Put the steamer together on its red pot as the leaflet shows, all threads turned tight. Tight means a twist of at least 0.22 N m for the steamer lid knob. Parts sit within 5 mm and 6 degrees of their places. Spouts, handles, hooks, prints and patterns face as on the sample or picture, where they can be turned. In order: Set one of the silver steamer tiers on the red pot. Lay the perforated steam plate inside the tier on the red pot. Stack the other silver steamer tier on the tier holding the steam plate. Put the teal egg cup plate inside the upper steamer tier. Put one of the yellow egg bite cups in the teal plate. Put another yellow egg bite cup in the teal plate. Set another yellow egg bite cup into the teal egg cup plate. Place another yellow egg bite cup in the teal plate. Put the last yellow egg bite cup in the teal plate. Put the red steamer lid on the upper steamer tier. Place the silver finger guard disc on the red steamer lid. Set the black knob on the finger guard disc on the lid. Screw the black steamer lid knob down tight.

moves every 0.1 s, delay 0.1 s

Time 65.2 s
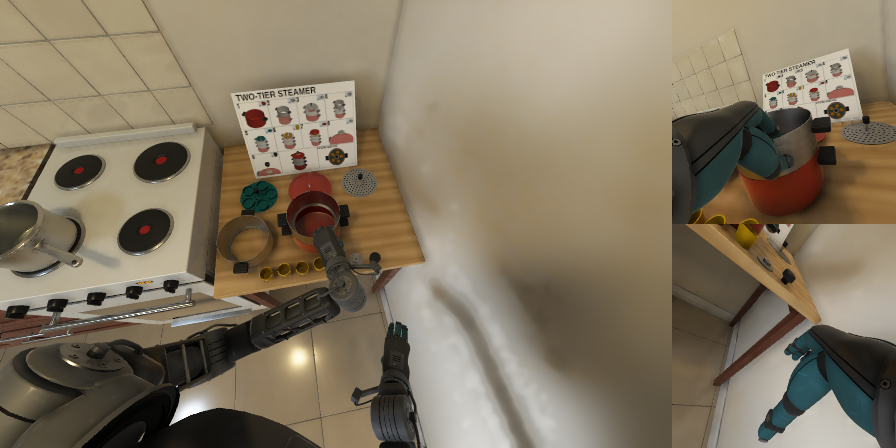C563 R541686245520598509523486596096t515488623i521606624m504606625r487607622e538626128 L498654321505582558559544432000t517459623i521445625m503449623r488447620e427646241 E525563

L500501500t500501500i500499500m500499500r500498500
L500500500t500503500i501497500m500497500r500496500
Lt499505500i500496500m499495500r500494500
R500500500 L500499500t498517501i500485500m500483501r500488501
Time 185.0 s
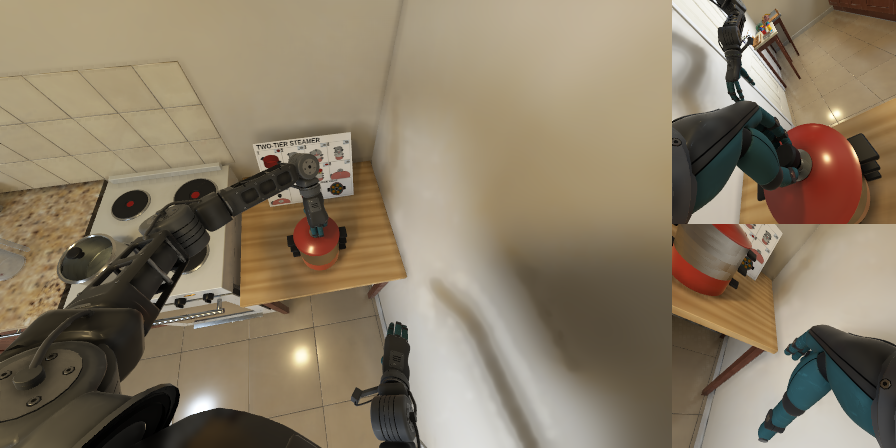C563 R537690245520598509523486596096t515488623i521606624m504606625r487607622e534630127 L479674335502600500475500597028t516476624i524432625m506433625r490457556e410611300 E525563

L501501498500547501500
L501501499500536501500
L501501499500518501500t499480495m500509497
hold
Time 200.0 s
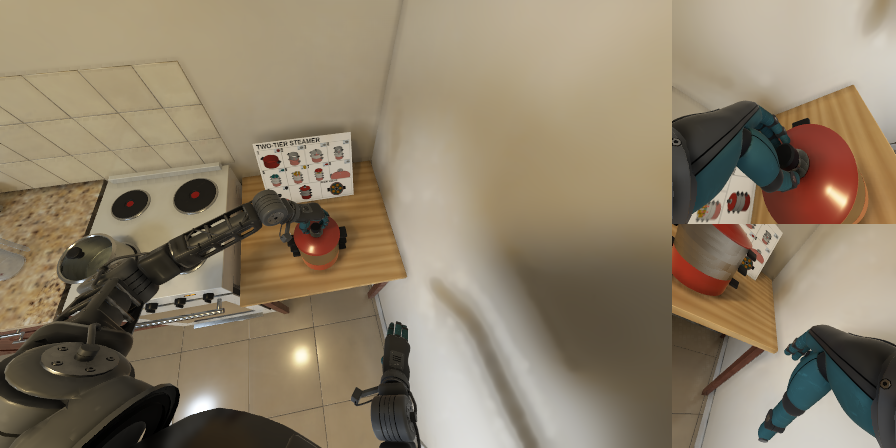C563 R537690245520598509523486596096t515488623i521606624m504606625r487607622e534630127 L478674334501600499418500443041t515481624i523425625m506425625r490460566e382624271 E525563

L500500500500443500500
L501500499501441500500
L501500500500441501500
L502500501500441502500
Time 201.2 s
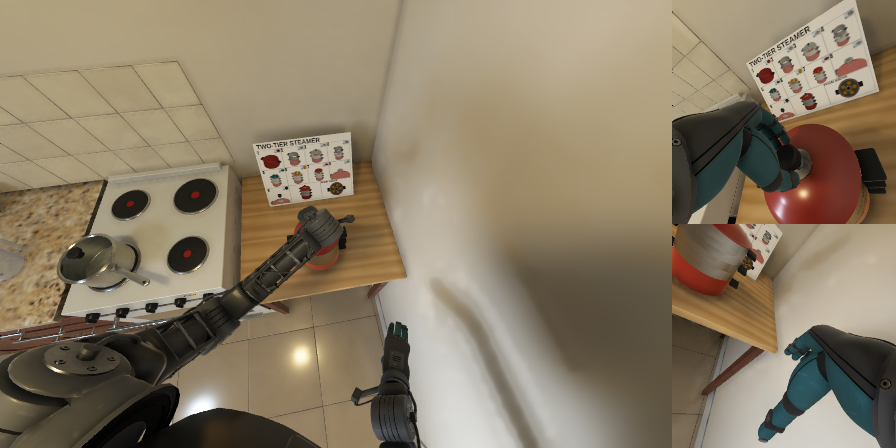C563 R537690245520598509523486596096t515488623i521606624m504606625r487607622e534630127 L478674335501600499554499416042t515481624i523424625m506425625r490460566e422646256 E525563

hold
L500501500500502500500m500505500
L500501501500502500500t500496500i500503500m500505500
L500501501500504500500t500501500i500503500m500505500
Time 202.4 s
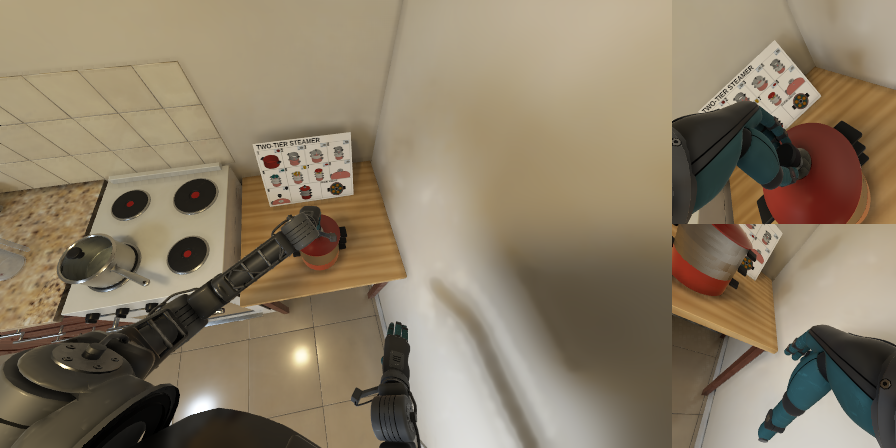C563 R537690245520598509523486596096t515488623i521606624m504606625r487607622e534630127 L478675335500600500489500401029t516475624i523430625m506433625r490460563e404642257 E525563

L499502499499547499500
L499502499499547500500r500500497
L499502499499546500500
L499503499499546500500t500481494r500499497
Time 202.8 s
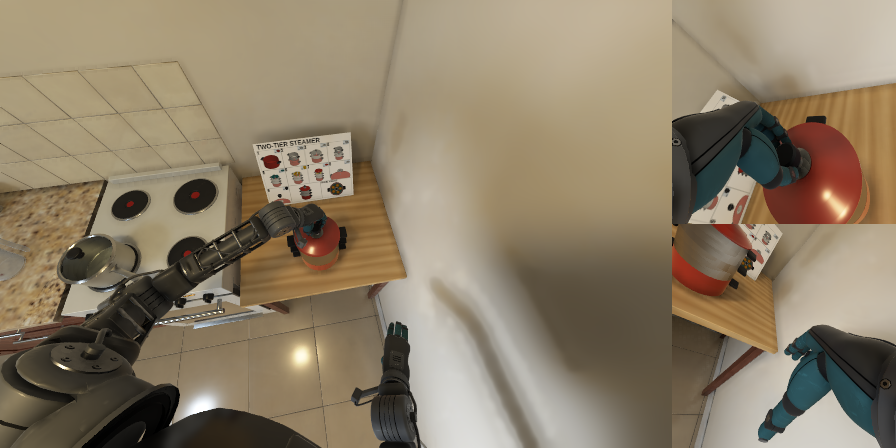C563 R537690245520598509523486596096t515488623i521606624m504606625r487607622e534630127 L478675334500600500429500429028t516475624i524431625m506433625r490460560e387631265 E525563

L498503500499546500500
L498503501499546500500
L498503501499546500500r500499499
L499502501499547500500
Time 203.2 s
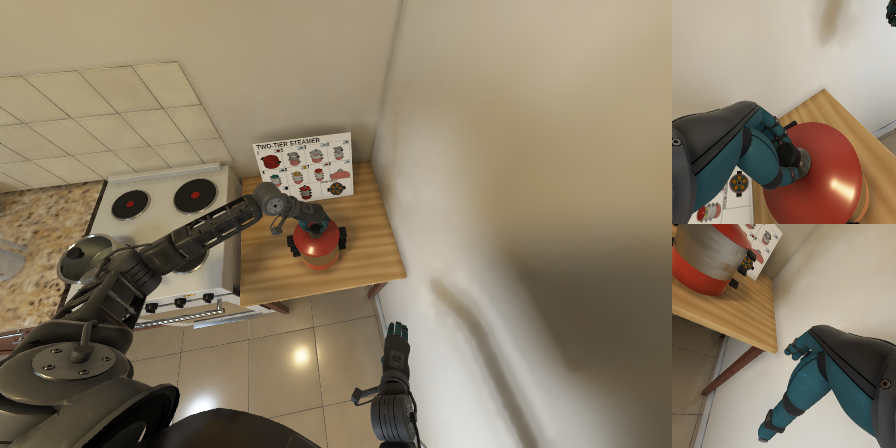C563 R537690245520598509523486596096t515488623i521606624m504606625r487607622e534630127 L478675335500600500401500487028t516475624i524431625m506433625r490459557e383621277 E525563

L500502501500547500500
L500503501500547500500r500499499
L500502501500547501500
L500502501500547501500
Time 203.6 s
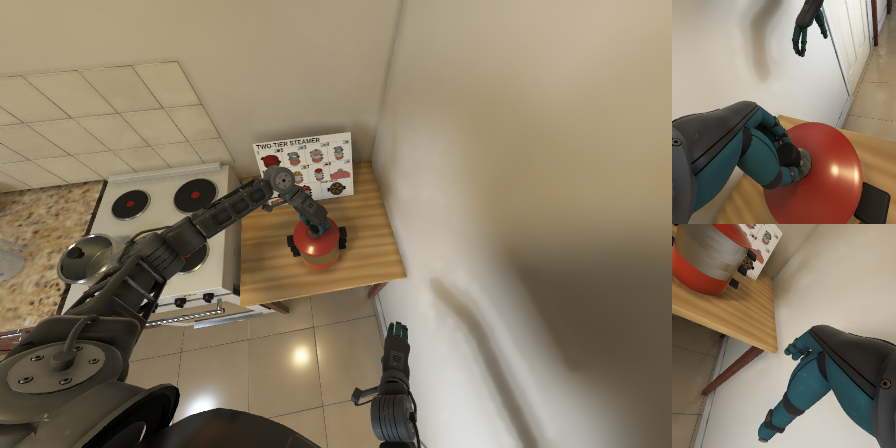C563 R537690245520598509523486596096t515488623i521606624m504606625r487607622e534630127 L479675335502600501414501551028t516475624i524431625m507433625r490457556e394619287 E525563

L500502501500547501500
L500502501500547501500
L501502500500547501500
L500501500500547502500
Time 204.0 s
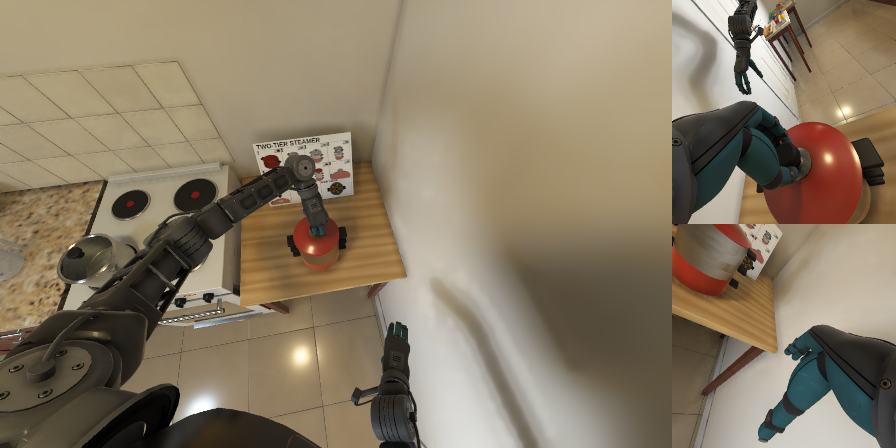C563 R537690245520598509523486596096t515488623i521606624m504606625r487607622e534630127 L479675335502600500464501593028t516475624i524430625m507433625r490457556e409617296 E525563

L500501499500547502500
L500501499500544501500
L500501500500529501500
L500501500
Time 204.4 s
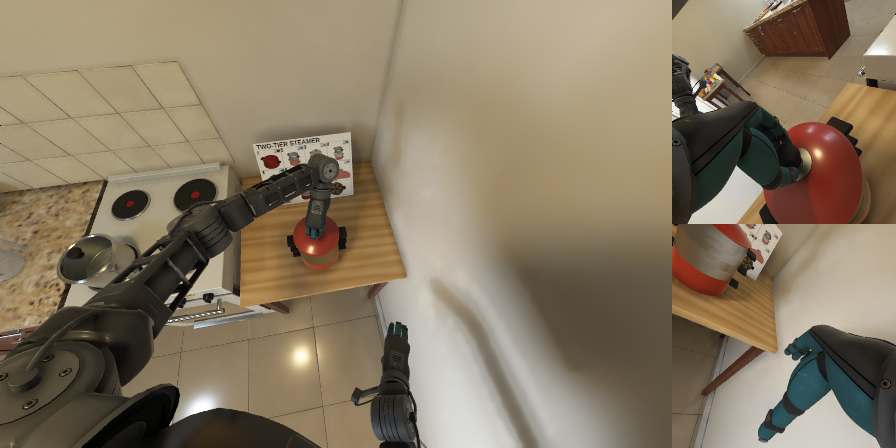C563 R537690245520598509523486596096t515488623i521606624m504606625r487607622e534630127 L479675334502600499526500597028t516475624i524431625m507433625r490457556e422613301 E525563

hold
hold
L500500500500498500500t500490498i499505499m500505498
L501500500500494500500t499500500i500501500m500501500e497498501
L501500501500485500500t500502500i500498500m500498500
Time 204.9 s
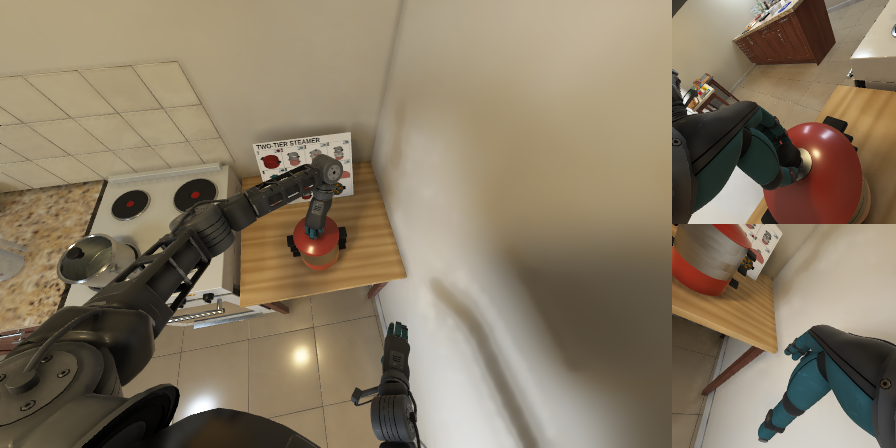C563 R537690245520598509523486596096t515488623i521606624m504606625r487607622e534630127 L479675334502600499529500596029t516475624i524431625m507433625r490457556e423612301 E525563

L501500502500473500500t500504500i500496500m500496500
L499500501500459501500t501504500i500495500m500496500
L498499501500448501500
L498499501500443500500m500496500r500502504e455510482
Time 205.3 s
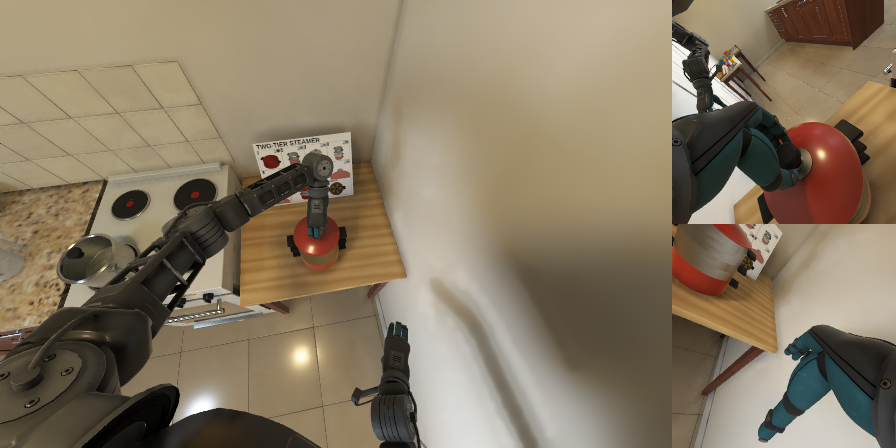C563 R537690245520598509523486596096t515488623i521606624m504606625r487607622e534630127 L479675335501600500493501600037t515479624i524427625m507429625r490457556e418614300 E525563

L498499501500442500500t500501500r500501505
L498499500500442500500t499501500r500501506
L498499499500442500500r500501506
L498499499500443500500r500501505
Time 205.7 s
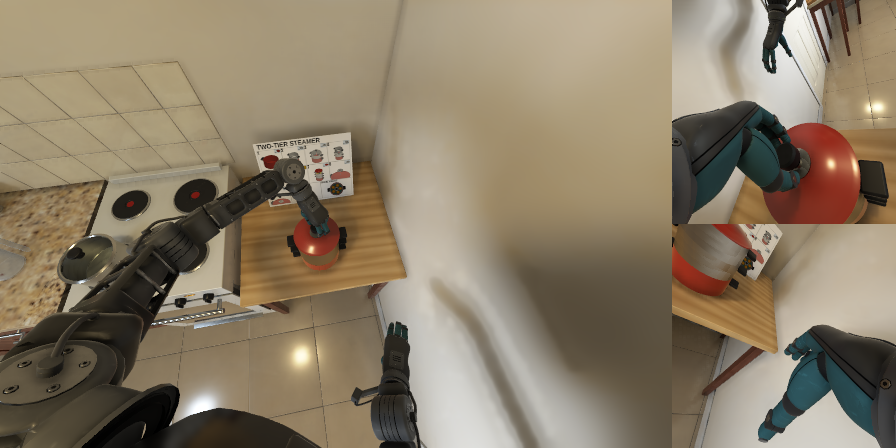C563 R537690245520598509523486596096t515488623i521606624m504606625r487607622e534630127 L479675335500600500422500562041t516481624i524425625m507425625r490459561e399618291 E525563

L499498499500445499500e461502471
L500499498501447499500e476516464
L500500497501449499500e491528458
L500500497500448500500
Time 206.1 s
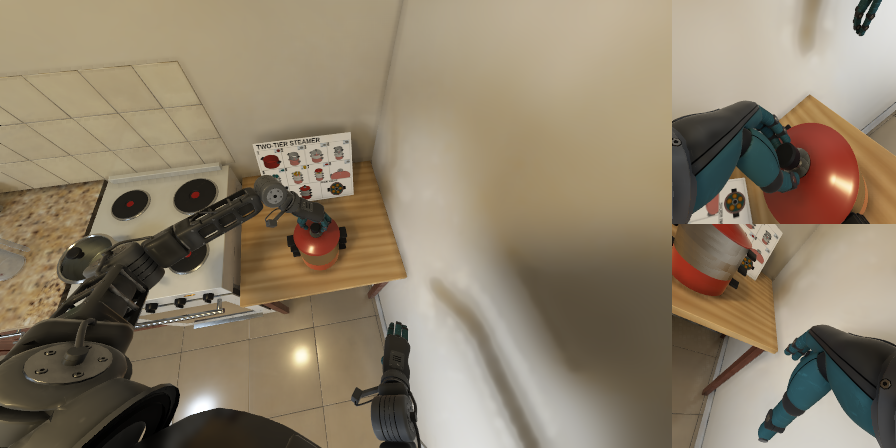C563 R537690245520598509523486596096t515488623i521606624m504606625r487607622e534630127 L478674335500600500401500488042t515481624i524425625m507425625r490460566e384620278 E525563

L500500499500447500500e511529464
L501499500501446500500
L502501498501444500500
L501500499500442501500
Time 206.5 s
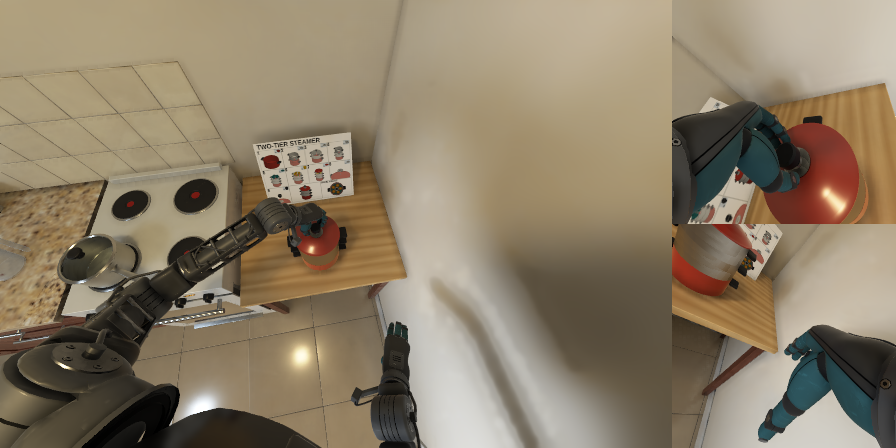C563 R537690245520598509523486596096t515488623i521606624m504606625r487607622e534630127 L478674334501600499436500423042t515481624i524425625m507425625r490460566e388633263 E525563

L501500500500442501500
L502500501500442501500
L502500501500442501500e564514498
L502500500500452501500
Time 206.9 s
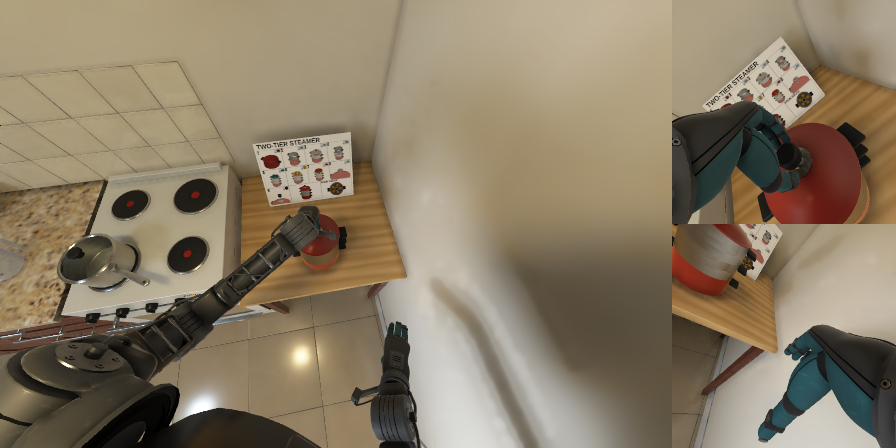C563 R537690245520598509523486596096t515488623i521606624m504606625r487607622e534630128 L478674334502600499513499401042t515481624i524425625m507425625r490460566e410645253 E525563

L501499500500473502500
hold
hold
hold
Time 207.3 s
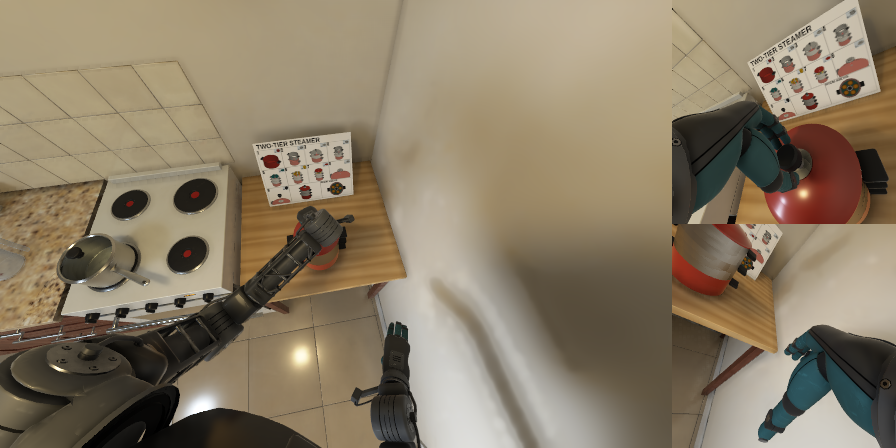C563 R537690245520598509523486596096t515488623i521606624m504606625r487607622e534630127 L478674334501600500554499416042t515481624i524425625m507425625r490460566e424647254 E525563

L501500500500501500500t500496500i500505500m500505500
hold
L500501500500502500500t500496500i500505500m500505500
L500501500500503500500t500497500i500505500m500505500
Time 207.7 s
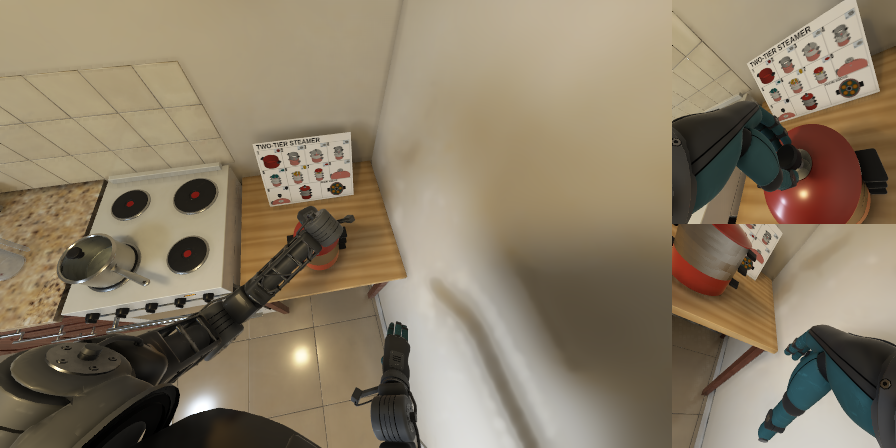C563 R537690245520598509523486596096t515488623i521606624m504606625r487607622e534630127 L478674334501600500553499416034t515478624i524429625m507429625r490460566e424647254 E525563

L500501500500504500500t500497500i499500500m500505500
L501502500500505500500t500499500i499501500m500501500
L501503500500510500500t501491498i499505499m500503498r500500499
L501502499500517500500t501483496i499509498m499507497r500500497
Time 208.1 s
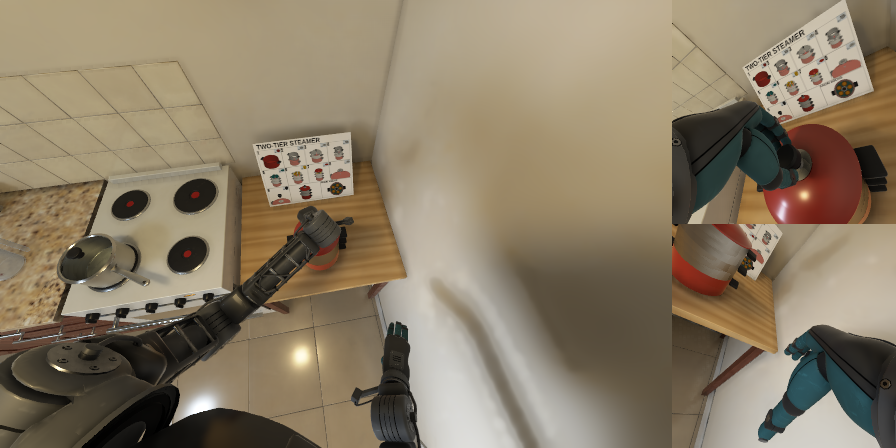C563 R537690245520598509523486596096t515488623i521606624m504606625r487607622e534630127 L478674335500600500549500413032t515478624i523430625m507432626r490460566e423647254 E525563

L500501499500526500500t501480495i499511498m499509497
L500501499499536500500t501480495i499512497m500510497r500500497
L500501499499543500500m500510497r500500497
L499502499500546500500
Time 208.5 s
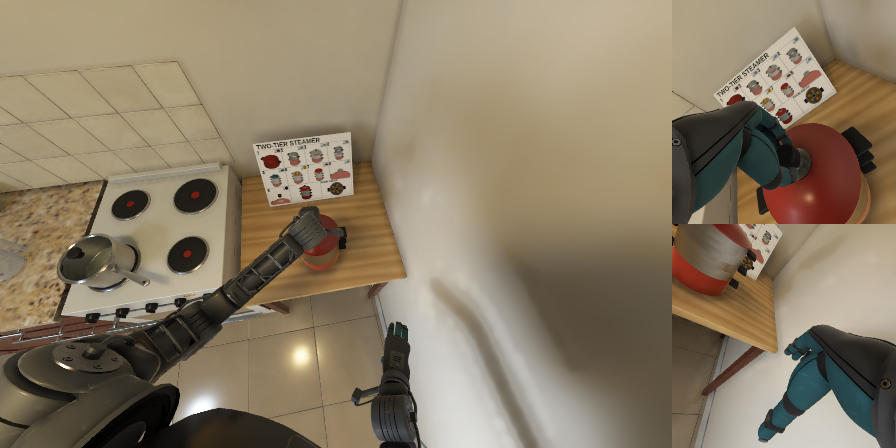C563 R537690245520598509523486596096t515488623i521606624m504606625r487607622e534630127 L478675335500600499508499400029t516475624i524431625m506432625r490459562e412645254 E525563

L499502498500547499500t500481495r500500497
L499502499499547499500
L499502499499546500500r500499497
L499502500500546500500
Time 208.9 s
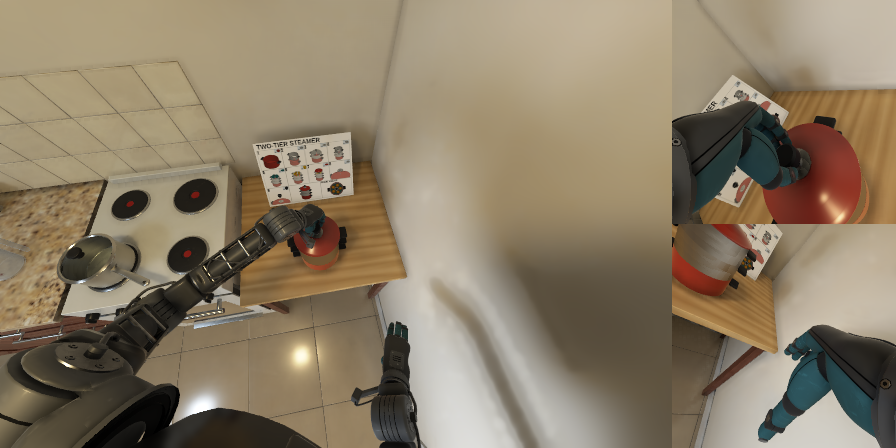C563 R537690245520598509523486596096t515488623i521606624m504606625r487607622e534630127 L478675334500600500444500417028t516475624i524431625m506433625r490459559e393637260 E525563

L499502501499546500500
L499502501499546500500r500499499
L499502502499546500500
L499502502500547499500
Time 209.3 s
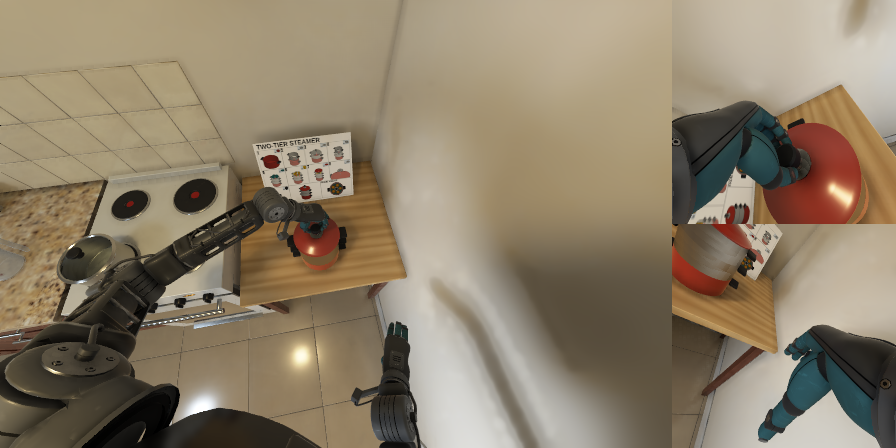C563 R537690245520598509523486596096t515488623i521606624m504606625r487607622e534630127 L478675334500600500405500469028t516475624i524431625m506433625r490458557e384625272 E525563

L499502502500547499500
L500503501499547500500
L501502501499547501500
L501502501500547501500
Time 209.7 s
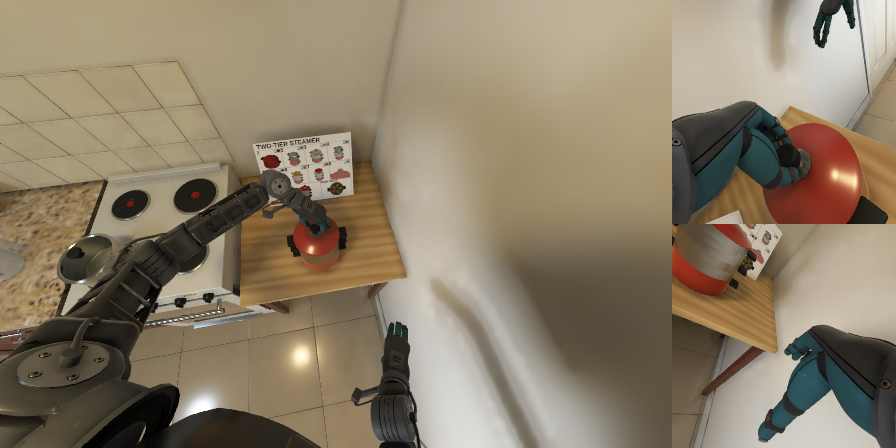C563 R537690245520598509523486596096t515488623i521606624m504606625r487607622e534630127 L479675335501600500406501534028t516475624i524431625m506433625r490458556e391621283 E525563

L501502501500547500500
L501502501500547500500t499480494m500509497r500499499
L501502501500547501500
L501502500500547501500
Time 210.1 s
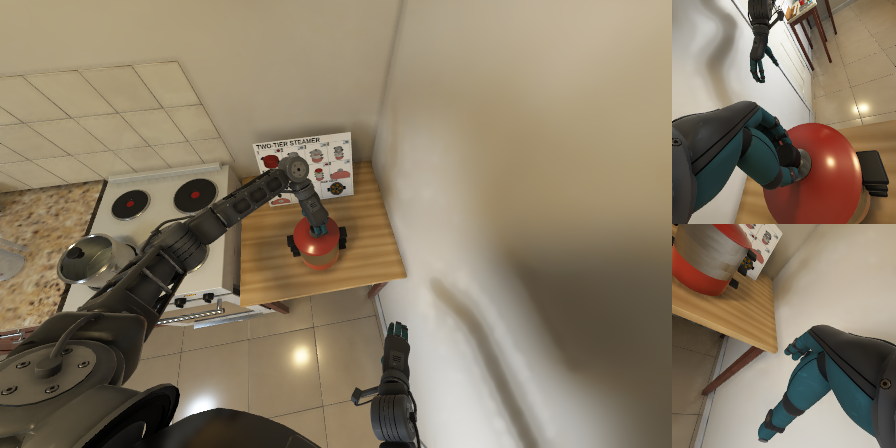C563 R537690245520598509523486596096t515488623i521606624m504606625r487607622e534630127 L479675335502600500447501585028t516475624i524431625m506433625r490457556e406619293 E525563

L501501500500547501500
L501501499500547501500
L501501499500545501500
L501501499500531501500t498481495
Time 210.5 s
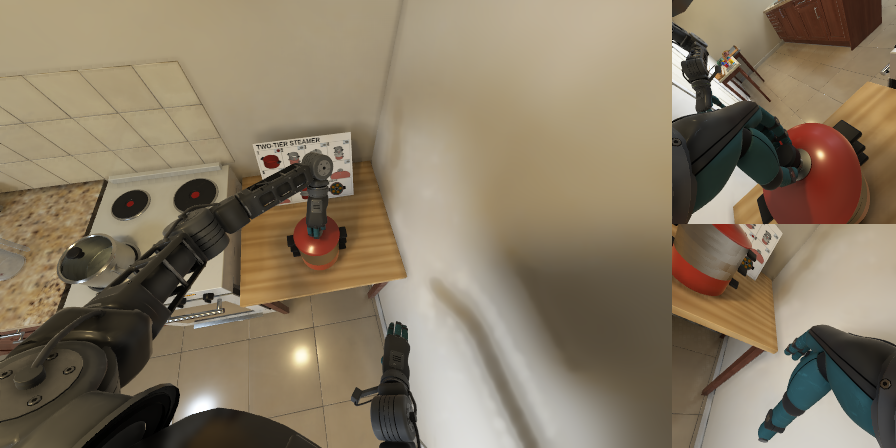C563 R537690245520598509523486596096t515488623i521606624m504606625r487607622e534630127 L479675335502600500511500599028t516475624i524431625m506433625r490457555e420614300 E525563

hold
hold
hold
L501500500500498500500t500484496i499508498m500507498
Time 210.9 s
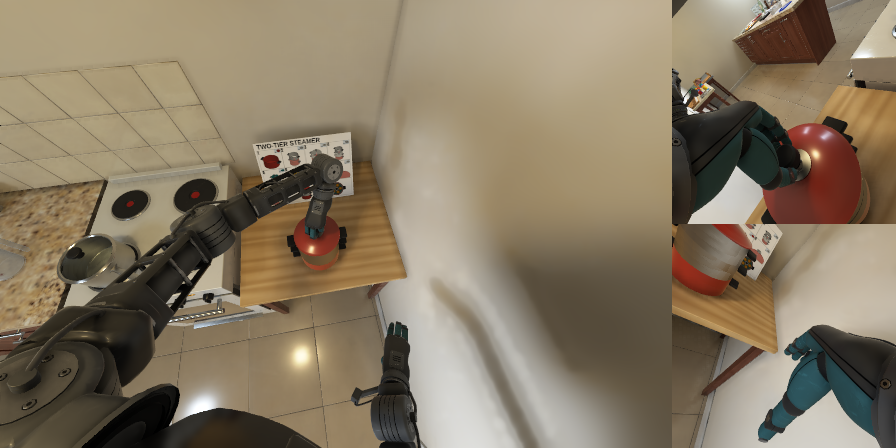C563 R537690245520598509523486596096t515488623i521606624m504606625r487607622e534630127 L479675334501600499529500596028t514475624i524432625m506433625r490457555e424613301 E525563

L501500500500495500500t500494499i500503499m500503499e497496502
L501500501500485500500t500501500i500499500m500499500e490491505
L501500502500473500500t500503500i500497500m500497500e483492503
L500500502500458501500t501505500i499495500m500496500
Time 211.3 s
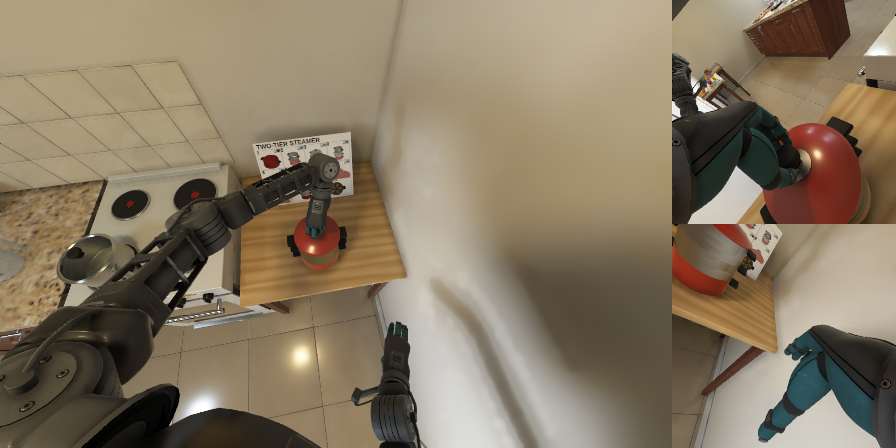C563 R537690245520598509523486596096t515488623i521606624m504606625r487607622e534630127 L479675335502600499515500599031t514477624i525430625m506431625r490457555e422611302 E525563

L499499501500448501500t501506500i499495500m500494500r500502504
L498499500500443500500t501503500i499496500r500501505
L498499501500442500500i500498500m500498500r500501506
L498500501500442500500r500501506
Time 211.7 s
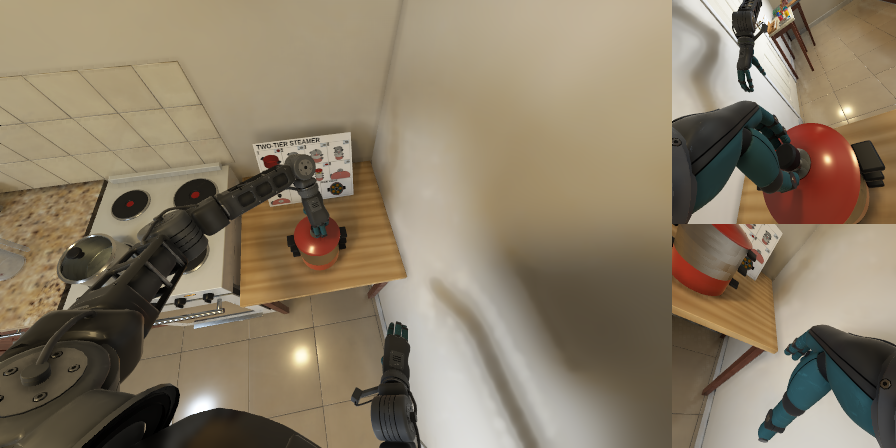C563 R537690245520598509523486596096t515488623i521606624m504606625r487607622e534630127 L479674335501600500445500583042t515482624i524425625m506424625r490458560e408613298 E525563

L498499500500442499500
L498499499500444499500r500501503
L499499498500446499500r500501502e462500473
L501500498501448499500e475512468
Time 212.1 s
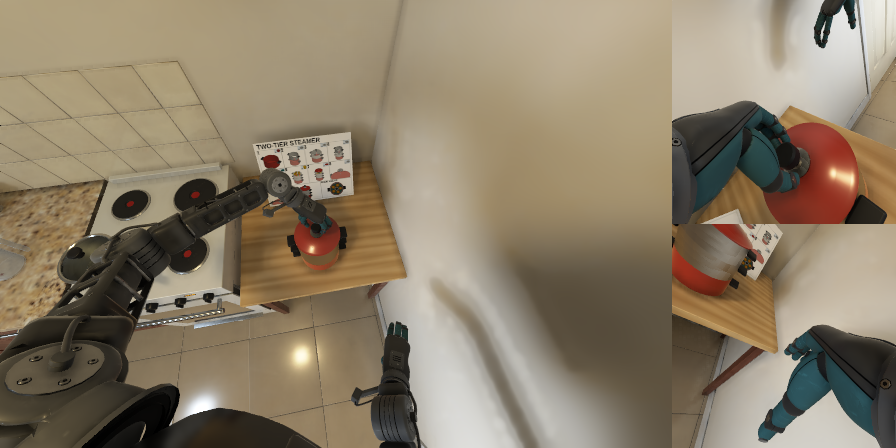C563 R537690245520598509523486596096t515488623i521606624m504606625r487607622e534630127 L478674335500600499401500517042t515482624i524424625m506425625r490460565e388615287 E525563

L501500497501450499500e491530459
L501500498500450500500e504539456
L500500499500449500500
L499500500500448501500
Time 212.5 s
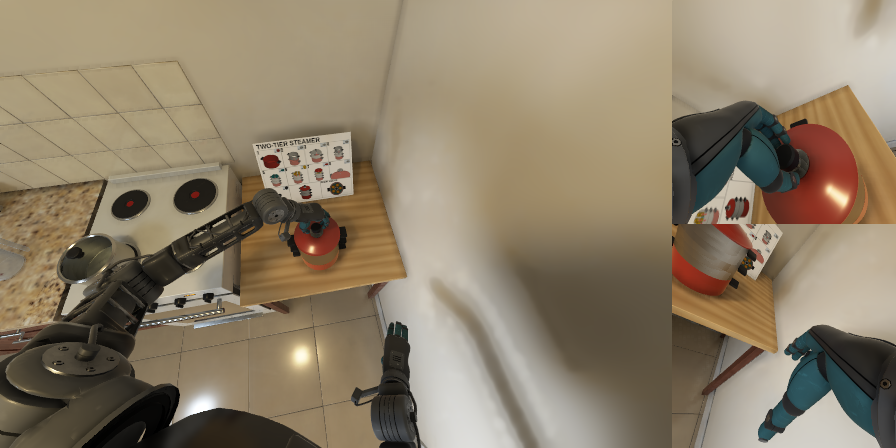C563 R537690245520598509523486596096t515488623i521606624m504606625r487607622e534630128 L479674334501600499415500447042t515482624i524424625m506425625r490460566e383624272 E525563

L500500500501445501500e535537466
L501500499501442501500
L501500499500441501500
L500500501500441501500
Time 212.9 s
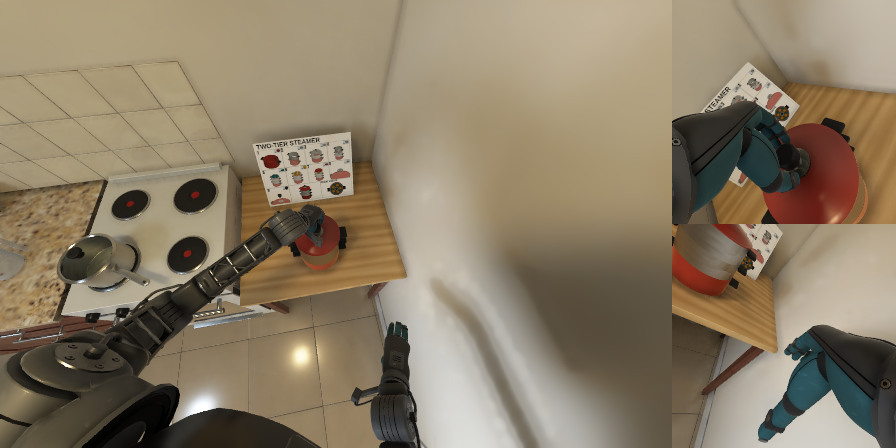C563 R537690245520598509523486596096t515488623i521606624m504606625r487607622e534630128 L478674334501600499478500402042t515482624i524424625m506425625r490460566e396639259 E525563

L501500501500441501500e565517494
L502500500500448501500e554507505
L501500500500469502500
hold
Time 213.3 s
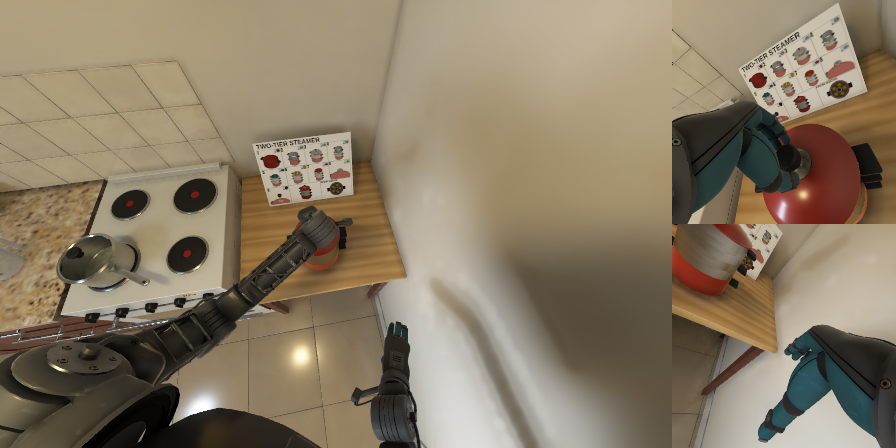C563 R537690245520597509523486596096t515488623i521606624m504606625r487607622e534630127 L479674335502600500551499414042t515482624i524424625m506425625r490460566e420646255 E525563

hold
hold
Lt500496500i500505500m500505500
L500500500500501500500
L500500500500502500500t500496500i500505500m500505500
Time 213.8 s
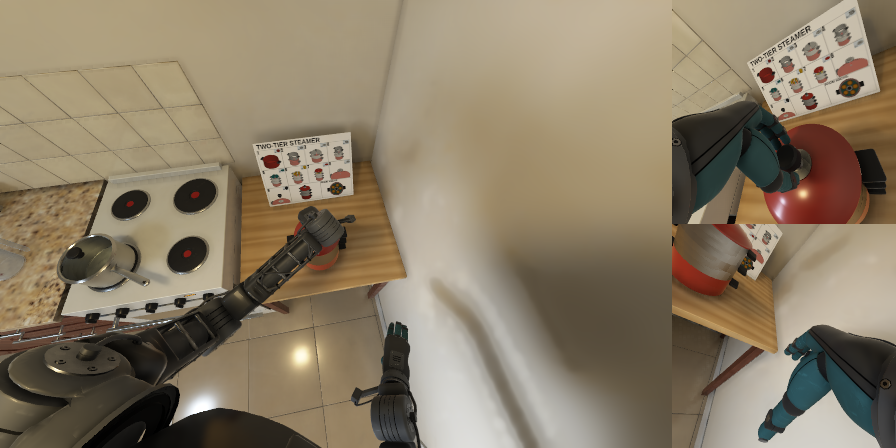C563 R537690245520598509523486596096t515488623i521606624m504606625r487607622e534630127 L479674334501600499554499416040t515481624i524425625m506426625r490460566e423646256 E525563

L500500500500503500500t500497500i500505500m500505500
L500500500500503500500t500497500i500505500m500505500
L500501500500505500500t500501500i500501500m500501500
L501502500500508500500t500492499i499504499m500503499r500500499
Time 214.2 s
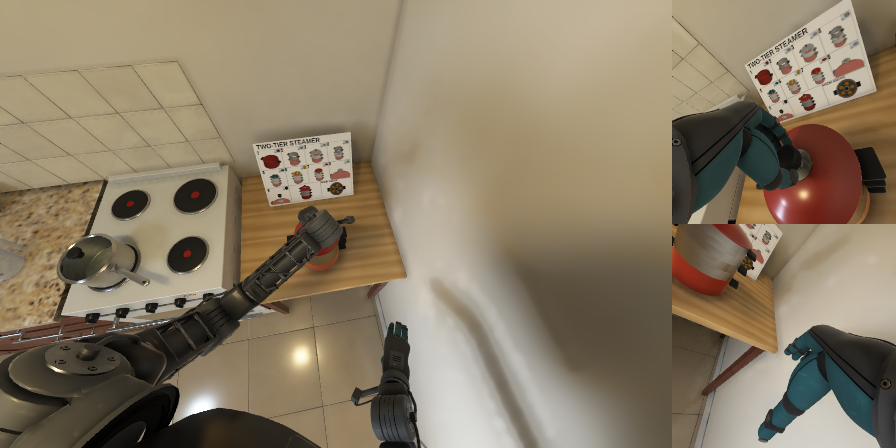C563 R537690245520598509523486596096t515488623i521606624m504606625r487607622e534630127 L479674335501600500551499414031t515478624i524431626m506432626r490460566e422646256 E525563

L501503499500515500500t501483496i499507498m500506497r500500497
L501502498500524500500t501479494i499510497m500509496
L500502499500535500500r500500497
L500502499499543500500t502480495i499511498m500511497r500500497
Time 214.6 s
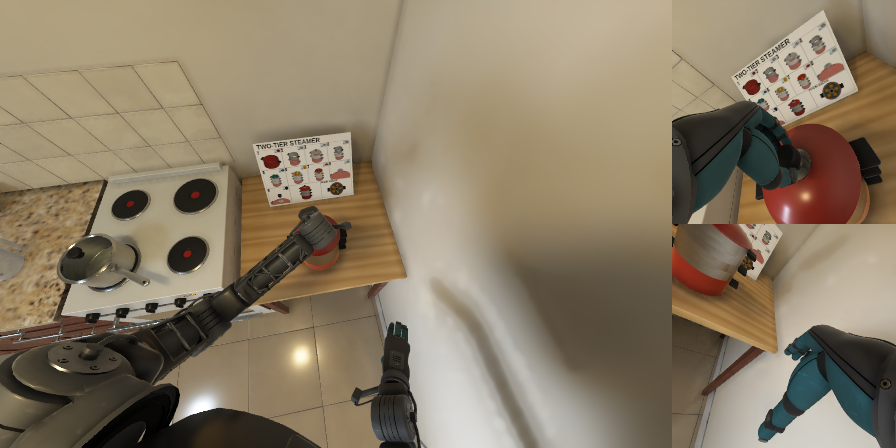C563 R537690245520598509523486596096t515488623i521606624m504606625r487607622e534630127 L479675335500600500532500405029t515475624i524431625m506432625r490460564e415646256 E525563

L499502499499546500500r500500497
L499502499500547499500r500500497
L499502498500547499500
L498503498499547500500i498511497r500499497
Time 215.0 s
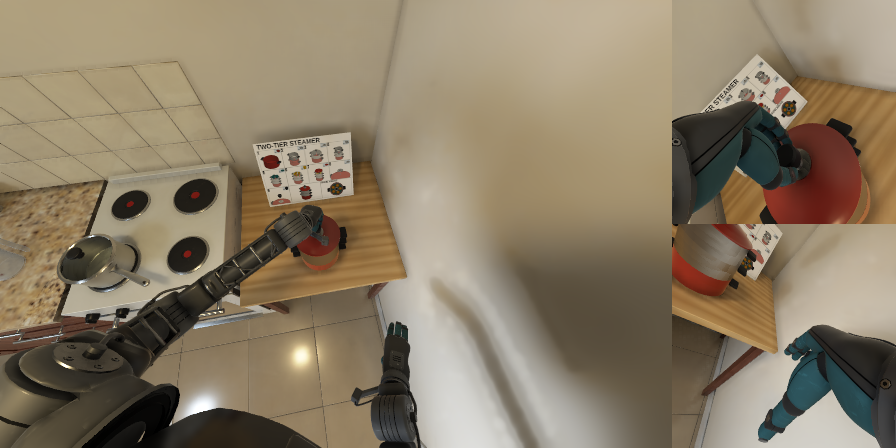C563 R537690245520598509523486596096t515488623i521606624m504606625r487607622e534630127 L479675335500600500470500405028t516475624i524432626m506433625r490460560e396639259 E525563

L498503499499547500500
L498502500499547500500
L498502500499547500500t500480494r500499499
L498503501499547500500
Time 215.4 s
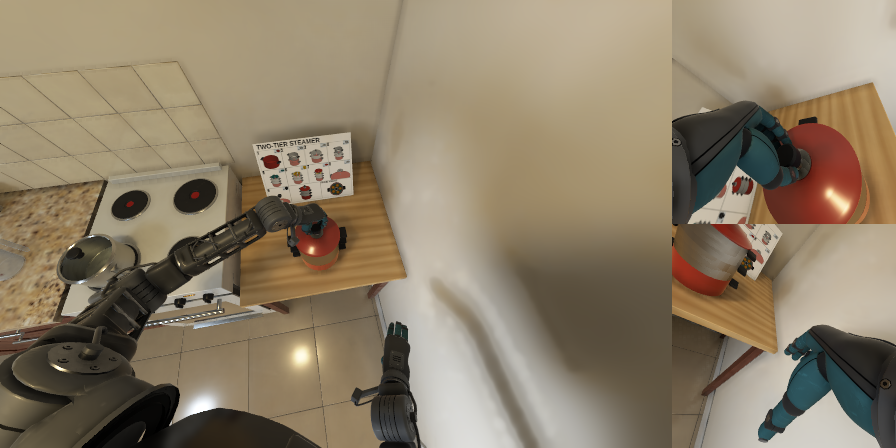C563 R537690245520598509523486596096t515488623i521606624m504606625r487607622e534630127 L479675334500600500417500444028t516475624i524432626m506433625r490459557e383626270 E525563

L499503502500547500500
L500502502500547500500r500499499
L501502501499547500500
L501502500499546500500
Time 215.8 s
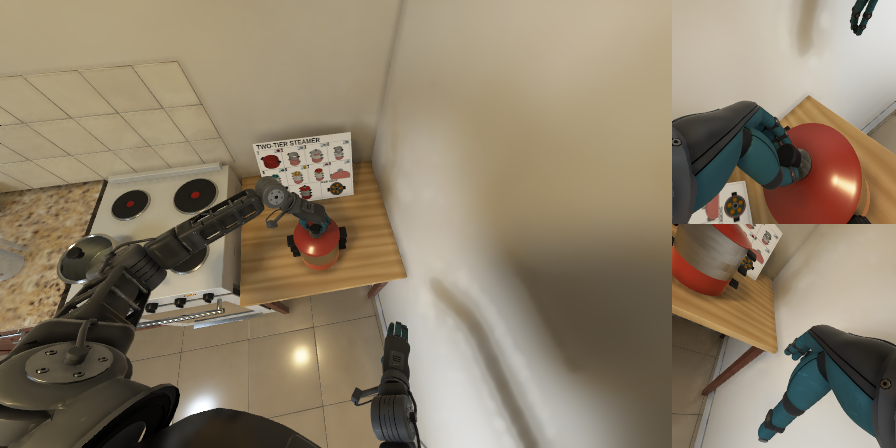C563 R537690245520598509523486596096t515488623i521606624m504606625r487607622e534630127 L479674335501600501400501508028t516475624i524432625m506433625r490458556e387620281 E525563

L501502500500533500500
L501502500500515500500
hold
hold
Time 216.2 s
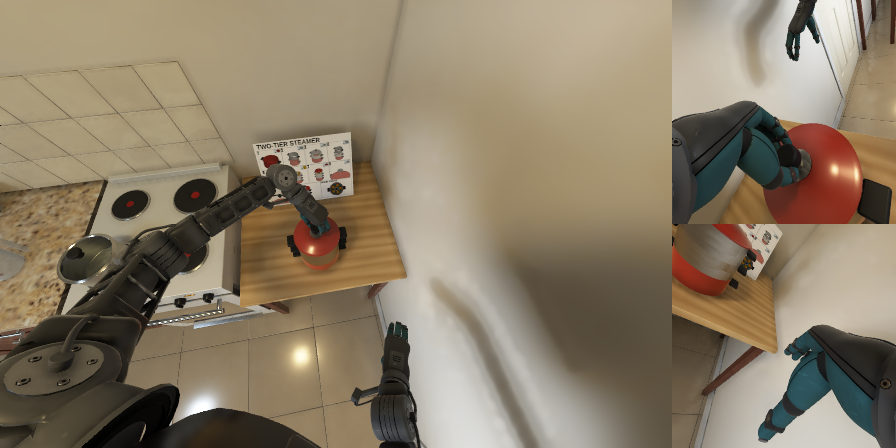C563 R537690245520598509523486596096t515488623i521606624m504606625r487607622e534630127 L479674335502600500414501551028t517476624i524432625m506433625r490457556e396619288 E525563

L500500500500498500500t498483495i499509497m500508497
L500500500500495500500t499493499i499504499m500503499
L500501501500485500500t500501500i500499500m500499500
L499501501500474501500t501502500i500497500m500497500
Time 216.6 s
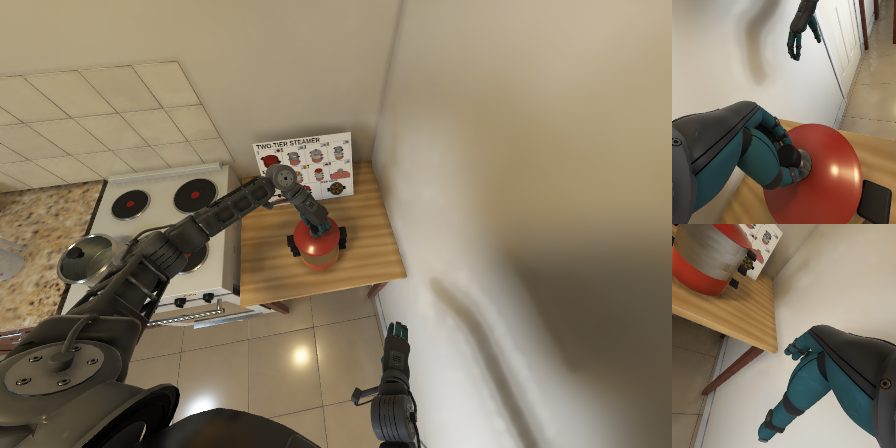C563 R537690245520598509523486596096t515488623i521606624m504606625r487607622e534630127 L479674335502600500412501548029t516476624i524432625m507433625r490457556e395619288 E525563

L498501500500462501500t501504500i500495500m500496500
L499500499500455500500t501506500i500494500m500493500r500501504
L499499499500453500500t499504500r500501505
L501499498500453499500t499501500r500501506e488513473
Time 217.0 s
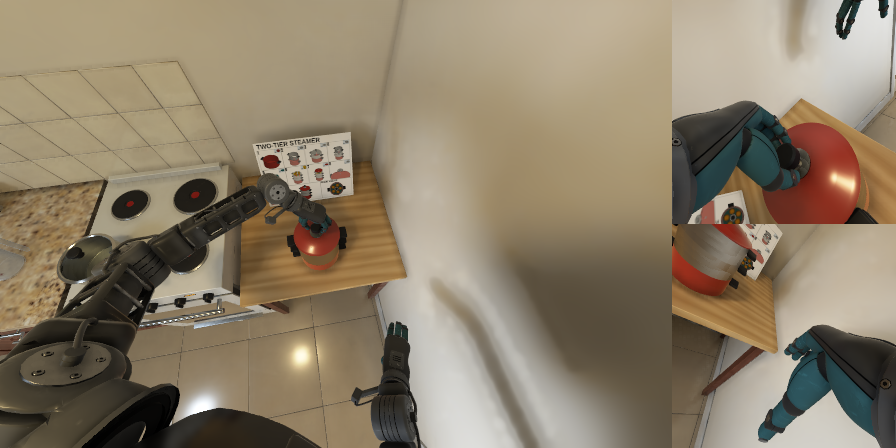C563 R537690245520598509523486596096t515488623i521606624m504606625r487607622e534630127 L478675335500600500400500501038t517481624i524427625m507428625r490458556e386620281 E525563

L501499499500452499500m500499500r500501506e500525468
L501501498500451500500i499500500r500501505
L501500500500451500500t499500500
L501499501500453500500
